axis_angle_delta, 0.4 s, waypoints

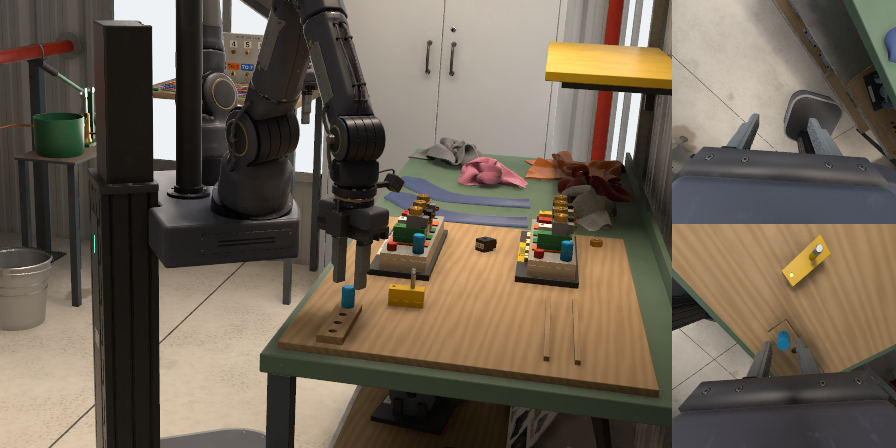R 90 -571 73, 0 0 -100, 42 -91 0, 34. L 336 359 168, 0 0 -100, 18 -98 0, 70. Base. Camera -491 -1883 562, 37 89 -27, 93 -38 4

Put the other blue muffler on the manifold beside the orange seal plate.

right position: 0.0 0.0 -2.2; rotation: 0.59 -0.09 -0.80 0.4
left position: 0.0 0.0 -0.1; rotation: 0.98 -0.20 -0.01 0.4
base: 0.0 0.0 0.0
